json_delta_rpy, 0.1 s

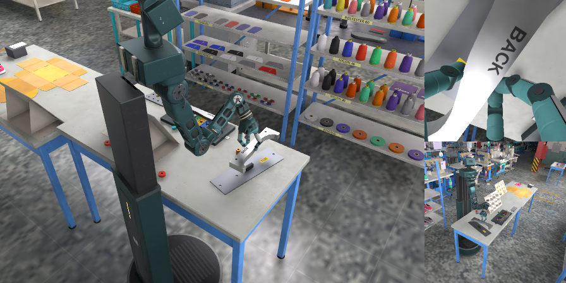R 443 -46 122, 4 1 -100, -27 96 -1, 21, tips 0 -45 152, 5 3 150, -5 3 151. Base. Camera -480 -1030 1204, 46 63 -62, 81 -59 -1

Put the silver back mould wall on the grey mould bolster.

{"arm": {"position": {"x": 0.7, "y": 25.7, "z": -0.1}, "rotation": {"roll": 0.1, "pitch": 0.3, "yaw": 7.7}, "grip": 0.28}}
